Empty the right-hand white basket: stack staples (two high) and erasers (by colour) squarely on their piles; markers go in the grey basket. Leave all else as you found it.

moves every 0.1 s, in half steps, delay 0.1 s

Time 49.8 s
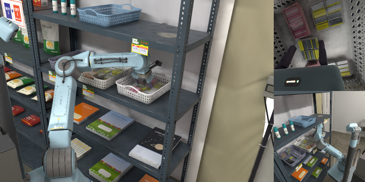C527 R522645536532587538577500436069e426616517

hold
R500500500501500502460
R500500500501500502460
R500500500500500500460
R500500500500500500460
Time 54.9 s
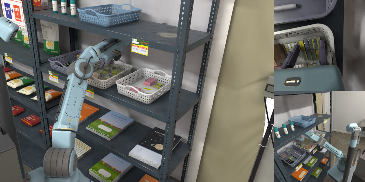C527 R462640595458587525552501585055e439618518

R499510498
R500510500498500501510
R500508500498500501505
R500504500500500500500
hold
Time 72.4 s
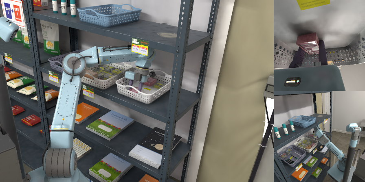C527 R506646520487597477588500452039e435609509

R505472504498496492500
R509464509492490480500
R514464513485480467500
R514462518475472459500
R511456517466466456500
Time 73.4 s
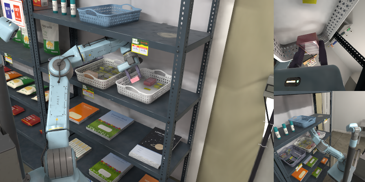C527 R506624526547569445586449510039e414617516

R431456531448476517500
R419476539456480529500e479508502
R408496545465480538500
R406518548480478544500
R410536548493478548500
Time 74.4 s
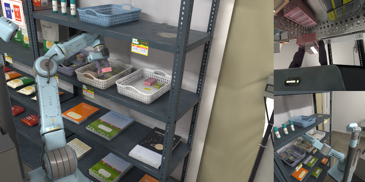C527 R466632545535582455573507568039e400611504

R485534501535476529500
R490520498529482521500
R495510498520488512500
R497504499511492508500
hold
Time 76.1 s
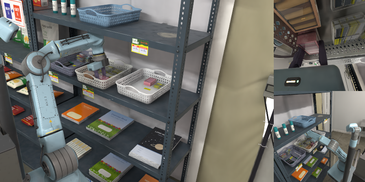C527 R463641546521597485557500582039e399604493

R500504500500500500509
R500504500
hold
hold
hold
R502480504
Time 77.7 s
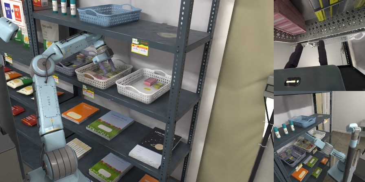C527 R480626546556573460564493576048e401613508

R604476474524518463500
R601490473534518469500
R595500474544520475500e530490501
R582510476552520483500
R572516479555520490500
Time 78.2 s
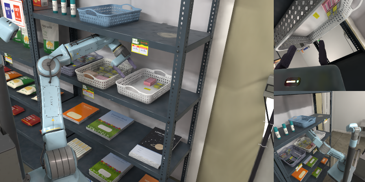C527 R506622539569565468569454555069e409613510

R560518481558520495500
R553520482561522500500
R547520483561522505500
R545520483561522509500
R541522484560522516500
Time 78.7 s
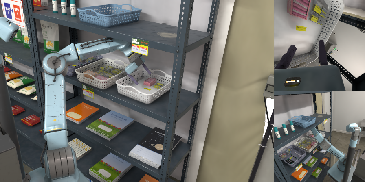C527 R522627534565575492576435509069e417608506

R538522483557522523500
R540522486553522529500
R540524491547524534500
R541524501536526540500
R542522512527526544500e600524523
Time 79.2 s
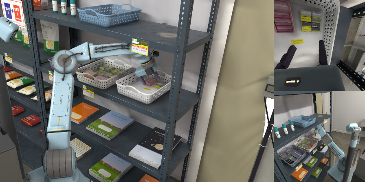C527 R533633531546587518586462464069e435603501

R541524519519522542500e603544539
R536526526510520537500e597546531
R527524527504516529500
R522520520502512521500
R511512512500506513500
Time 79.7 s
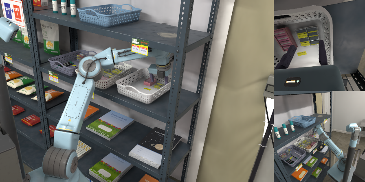C527 R542639536518596522583497445069e458613508

R505506506
R502502504
R501502502500500500500
hold
hold
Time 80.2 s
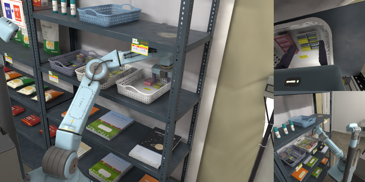C527 R543641538515597521582500443069e460615508

hold
R500502500
R499506498500502500500
R499510498500504500500
R500510500
R502512499
R500512500
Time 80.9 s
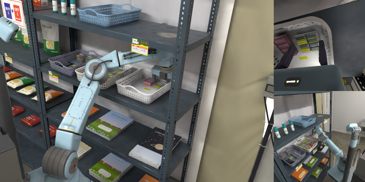C527 R543643538515597521581500442069e459615509

R498510501
R498510501
R498508501
hold
R500502500
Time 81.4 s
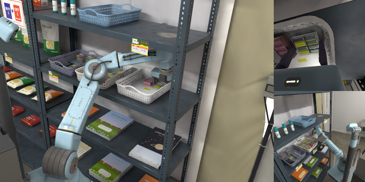C527 R543645538515597521581500442069e458616510

R500502500500500500460
R500500500500500500460
R500498500500500500460
R500500500500500500490
R500500500500500500490
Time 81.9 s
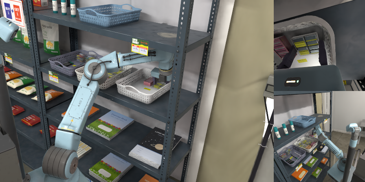C527 R543645538515597521581500442063e458616510

R500500500500500500490
hold
hold
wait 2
R500482500503500501500
R496466500506502499500
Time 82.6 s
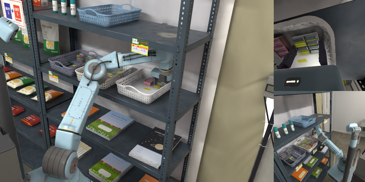C527 R543644538515596522581500442063e458615510

R485454501518504495500
R470452507532506493500
R452452520542510490500
R435452535549510486500e396462481
R424450553550506483500e387470481
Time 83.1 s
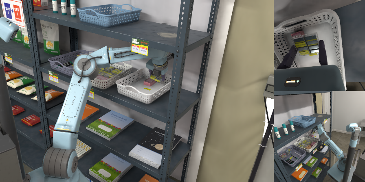C527 R533632542524584548578513439063e442607505

R420446559545504482500e388482488
R417452570535502480500e394500500
R411458577525498478500
R404472581514496479500
R401488578500494482500
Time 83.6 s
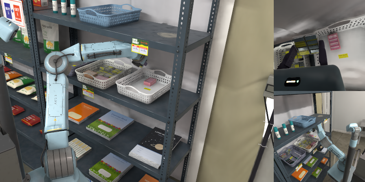C527 R510620561538561570581516443063e413608506

R394506570486494487500
R393522559478494491500
R391536542470494502500
R392546522463494510500
R396550499458496519500
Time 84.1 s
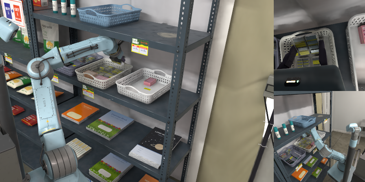C527 R480627575536574557584500446063e394617509

R401552481456500527500
R420544467459502530500
R439536459464504527500
R460526462472504521500
R476520472480502514500
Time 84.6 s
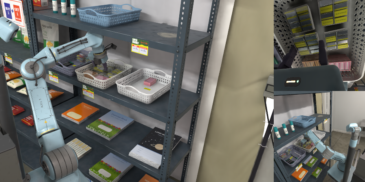C527 R460637567518594528584500445063e390615504

R488514481487502509500
R495506489
R498502496496500502500
hold
hold
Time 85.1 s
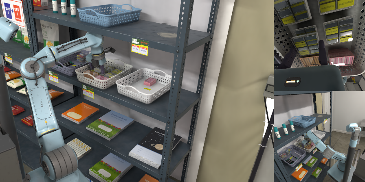C527 R458639564514597521583500445063e391615504

hold
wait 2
R502502504
R504504507
R505504509
R505502509
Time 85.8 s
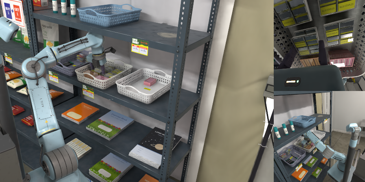C527 R459640565514597521583500445063e392615505

R505504509
R505506509
R504506507
R500508504
R498508501500500500510
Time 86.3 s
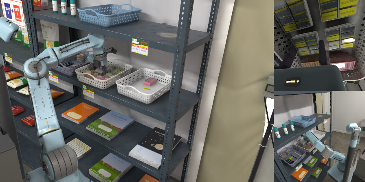C527 R460642567514597521583500445063e393616507

R500506500500500500505
R500502500
hold
hold
hold
R502484499
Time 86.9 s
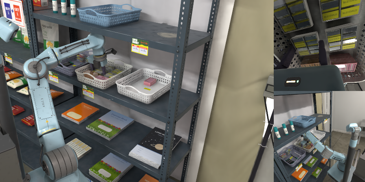C527 R460642567514597521583500445068e392617507

R504470498502502499500
R507474501508502498500
R510484506514502497500
R522484511523506497500
R535480516532508497485
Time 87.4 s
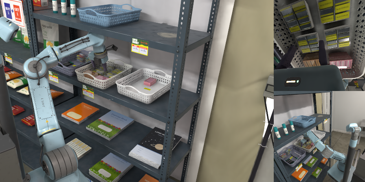C527 R463636568517594531582505443068e393616506

R559472519541512497500
R582464519548512498500
R600460512547510496500
R608460501541508492500
R613470487532504488500
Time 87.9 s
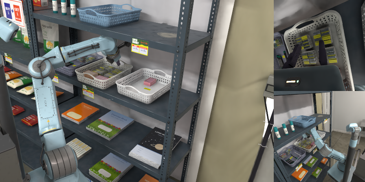C527 R485627572524574563577525441053e401615510

R616478477527500482500
R619488464519500481500
R615500452512498480500
R609514442503498480500
R599524434494498480500
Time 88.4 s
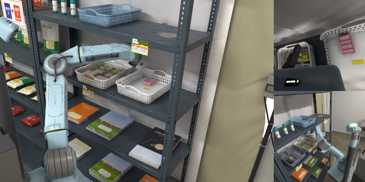C527 R516625562534559573581521445053e419610509

R574540442486496482500
R546552454483496484500
R523548470484498486500
R509538482486500491500
R503522492491500496500
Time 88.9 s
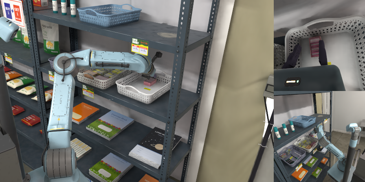C527 R527637551541563566584502446053e425610510

R501512497
R501506497497500499500
hold
hold
hold
R501504502
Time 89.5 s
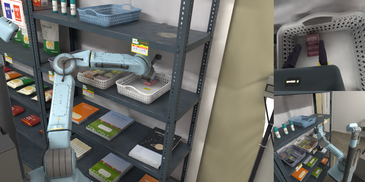C527 R528638550541564565584500446053e425611511

R501508502500498500500
R501512502
R500512500
R500512500
R500510500
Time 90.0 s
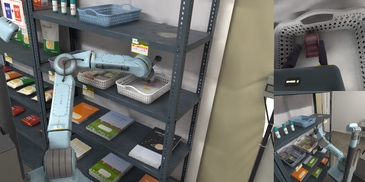C527 R528641550541564565585500447053e426611511

R500510500
R500512500
R500512500
R500510500
hold
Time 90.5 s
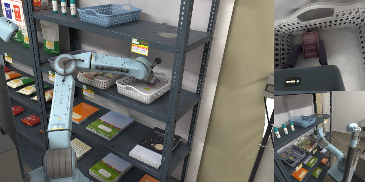C527 R528644550541564565585500447053e425612512

hold
R500500500500500500460
R500500500500500500460
R500500500500500500460
R500500500500500500460
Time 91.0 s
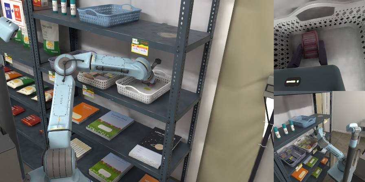C527 R528644550541564565585500447039e425612512

R500500500500500500490
R500500500500500500490
R500500500500500500490
hold
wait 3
R500484500
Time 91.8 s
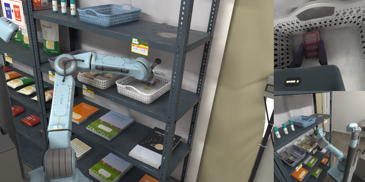C527 R528644550541564565585500447039e425612512

R496464502500498500500
R486442503503492501500
R474424507505484502500
R453418517508470503500
R431424533510460502500
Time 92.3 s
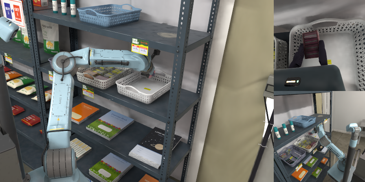C527 R522628553531562572591503458039e426605503

R412446538511452499500
R399472540510448497500
R392488531509448495500
R388496519508450494500
R387500504507448492500
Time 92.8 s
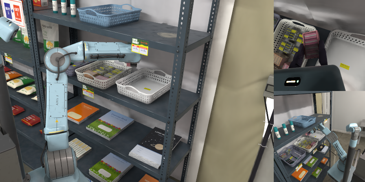C527 R495620561497555584600501503039e421595486

R391504493504446491500
R397512479499444489500
R406520465495444489500
R424526453491440491500
R444530448486440494500
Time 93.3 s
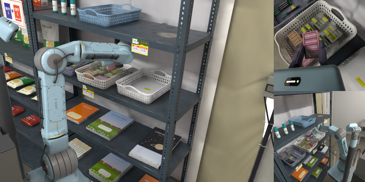C527 R469624554461558572585492552039e425588467

R464532451483446497500
R477530460485452501500
R490526471487464502500
R497522481493476504500
R496514488496486502500
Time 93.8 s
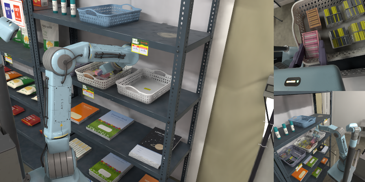C527 R463630544438564546559499581039e431589471

R500508496496492502500
hold
hold
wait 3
R498500501
R496502506
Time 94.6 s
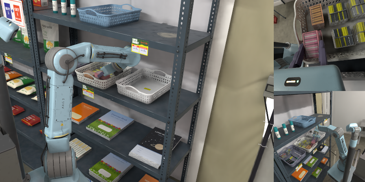C527 R463631544436564543556501583039e431589472

R496502509500502500500
R495502512
R496502509
R497504511
R496506506
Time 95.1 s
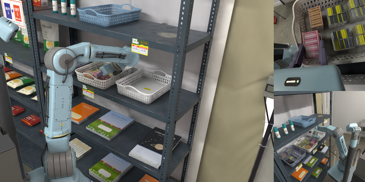C527 R462632546437564543557501582039e430590474

R499510503
R502508499502500499510
R500504500
hold
R500500500
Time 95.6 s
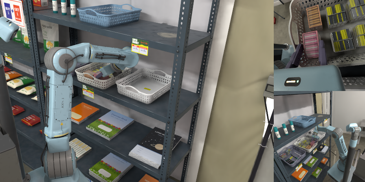C527 R461634547437564544557500582049e430590475

hold
hold
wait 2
Re489506514
Re480510526
Re477512530
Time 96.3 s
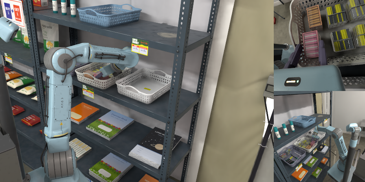C527 R462634547437564544557500582049e428591477

Re478512532
Re478512532
hold
Re494506510
hold
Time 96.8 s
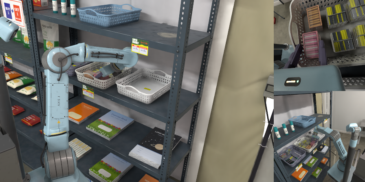C527 R462634547437564544557500582049e424593483

hold
hold
R504480503
R504462507
R504466512504504500500
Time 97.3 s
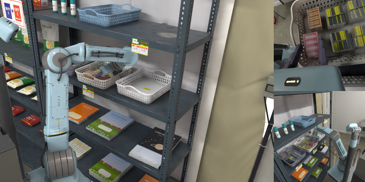C527 R462630547437564544557500582049e425593483

R506480521507506501500
R516486539511508503500
R526484550514510509523
R528488542513500516500
R530492527510490524500
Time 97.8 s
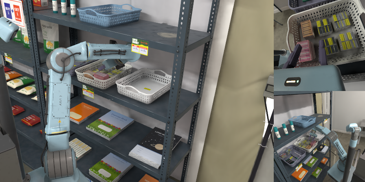C527 R466625557435556552561496579062e429597491

R522494507508486525500
R480496465504486516500
R444498434503488505500
R440498441501496497500
R455500465499502494500e468472429
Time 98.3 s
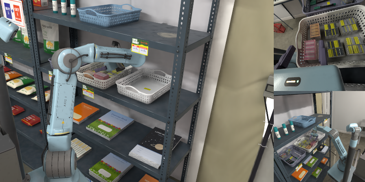C527 R461624549425546547553499585072e431592481

R459498472500504491500e480472422
R462496470500506491500e492474410
R465498475500506491500e509478403
R475498481501504493500e530482406
R479500486499502494500e558488403
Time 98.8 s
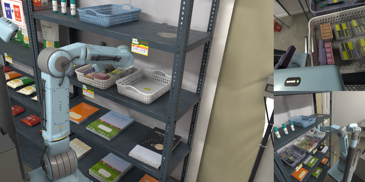C527 R451624542431551551556495582072e431586457

R480500488499504494500e583498395
R476500488499506494500e586504400
R478492484503506492500e553508423
R476494488500504491500e527506448
R475496486500504491500e524508454
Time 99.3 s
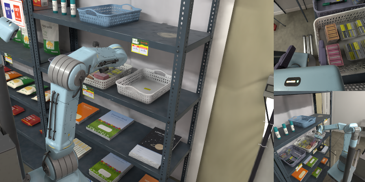C527 R445623539436555554559491580072e447587436

R464492478503506487500e524510441
R447490471503508483500e520514429
R452488473503508485500e511512443
R466492482501506488500e506510463
R479496490501504493500e508506480
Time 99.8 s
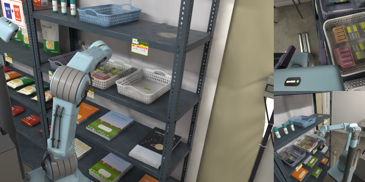C527 R434621533447561559563482576072e451590422

R488496495e511504490
Re507502496
hold
R500500500
hold
